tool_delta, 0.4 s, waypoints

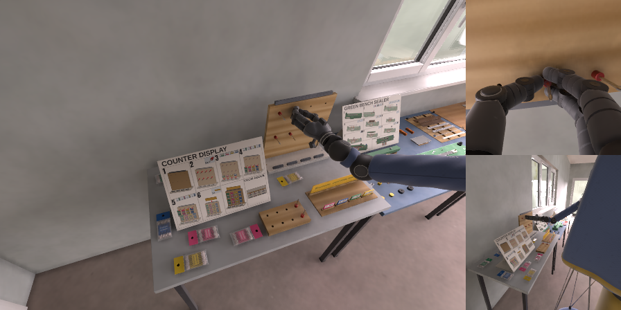R 290 519 790, -35 0 94, -92 -18 -34, 0, tips 0 -11 176, 15 8 177, -15 13 178. Base. Camera 1596, 0 70 71, 100 1 0

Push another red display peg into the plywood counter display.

R500501502500500500524t500486502i500514501m500510500 B500500500
